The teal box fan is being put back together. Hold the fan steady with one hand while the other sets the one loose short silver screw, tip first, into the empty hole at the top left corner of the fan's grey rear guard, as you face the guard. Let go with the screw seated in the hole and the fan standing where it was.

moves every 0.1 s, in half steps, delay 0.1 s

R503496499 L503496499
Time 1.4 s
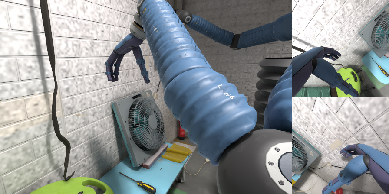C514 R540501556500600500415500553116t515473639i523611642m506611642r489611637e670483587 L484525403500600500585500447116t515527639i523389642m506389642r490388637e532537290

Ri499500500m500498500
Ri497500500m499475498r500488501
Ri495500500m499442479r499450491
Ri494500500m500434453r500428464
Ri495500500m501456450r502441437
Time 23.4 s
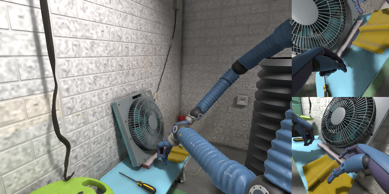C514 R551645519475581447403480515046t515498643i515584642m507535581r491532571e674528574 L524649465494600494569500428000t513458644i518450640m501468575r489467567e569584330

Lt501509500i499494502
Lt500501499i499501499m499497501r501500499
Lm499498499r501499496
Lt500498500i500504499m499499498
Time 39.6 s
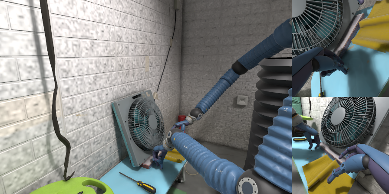C514 R551645519475581447403480515046t515498643i515584642m507535581r491532571e674528574 L518658468493600493566499425001t513465643i516433644m500466579r489469570e566584336

Lm500499498r500499496
Lm500499497
Lt499499500m500499497r500499497
Lt499502500i499498501m500500505r500501504
Li499501501m500500506
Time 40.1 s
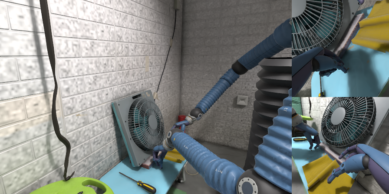C514 R551645519475581447403480515046t515498643i515584642m507535581r491532571e674528574 L518658468493600493566499425000t514461643i516435642m500465575r489467566e566584336

Li499503500
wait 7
Lt500498500i500503499m500498502r501500500
Lt500497499i500504498m500498499r501499497
Lm500499498r500499496
Lm500499497r500499496
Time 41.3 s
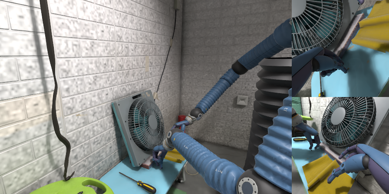C514 R551645519475581447403480515046t515498643i515584642m507535581r491532571e674528574 L518658468493600493566499425000t514461643i516433643m500466578r490468569e566584336

Lt499499500m500499498r500499497
Lm500499498r500500497
Li500502500r500500498
hold
hold
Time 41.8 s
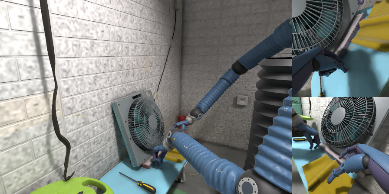C514 R551645519475581447403480515046t515498643i515584642m507535581r491532571e674528574 L518658468493600493566499425000t514460643i516436642m501465574r490467564e566584336

hold
hold
hold
hold
Lr501500500
hold
Lm500500499
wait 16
Lr501500500
hold
hold
hold
hold
hold
hold
hold
hold
hold
hold
hold
hold
hold
hold
L505484497t499502500i499500500m499500500
L511470493t499516501i499492501m499501502r500501502
L519462487t499534500i499481501m499501504r500500502
L527464481t500535500i500478501m499501504r500500502
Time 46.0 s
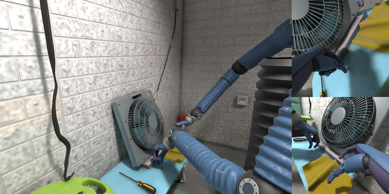C514 R551645519475581447403480515046t515498643i515584642m507535581r491532571e674528574 L519655468493600493566499425000t514464643i515433642m501465574r490467564e566584334

L526472483t499530498i500485500r500500502
L521484488t500516498m500500503r500500502
Li500499499m500500503r500500502
L503496497r500501502
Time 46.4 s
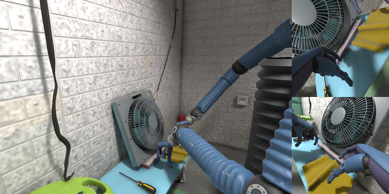C514 R551645519475581447403480515046t515498643i515584642m507535581r491532571e674528574 L524650465493600493566500425049t513503643i515412643m500465578r490467568e568584330

Lt501500500i500501500m500501502
Li500501500r500501501
hold
Lt500502500i501497500m500500504r500500501
Lt500509500i503489501m500494525r499501515
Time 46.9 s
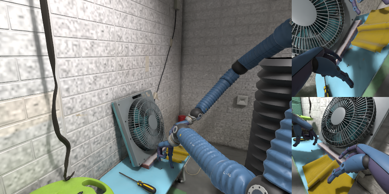C514 R551645519475581447403480515046t515498643i515584642m507535581r491532571e674528574 L524650464493600493566499425050t514504642i515413642m501466581r490469571e568584330

Lt501517498i506481500m500469550r498488544
Lt501520496i504481499m504442553r498452562
Li503489499m499440533r498425547
Li502496500m497463509r499438519
